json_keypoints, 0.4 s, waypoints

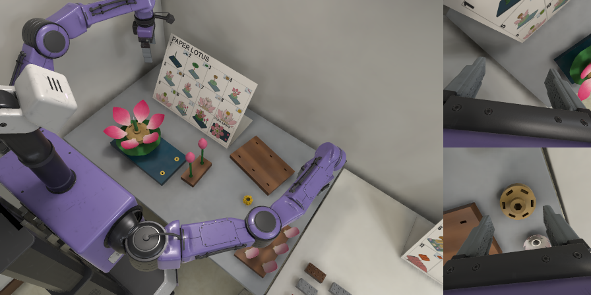R 616 -490 64, -1 1 -100, -31 -95 0, 78. L 620 276 258, 0 0 -100, -80 -59 0, 94. Base. Camera -4 -458 1085, 46 26 -85, 59 -80 7
{"right": {"points": [617.5, -491.2, 184.1, 631.2, -443.8, 64.2, 600.7, -536.8, 63.9]}, "left": {"points": [620.7, 275.6, 377.8, 574.3, 241.8, 258.0, 666.0, 309.5, 257.7]}, "base": [0.0, 0.0, 0.000]}

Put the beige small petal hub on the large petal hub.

{"right": {"points": [623.3, -496.2, 140.8, 639.5, -449.8, 20.9, 607.5, -542.3, 20.7]}, "left": {"points": [620.2, 276.2, 378.1, 573.8, 242.3, 258.3, 665.5, 310.0, 257.9]}, "base": [-0.1, 0.0, 0.000]}
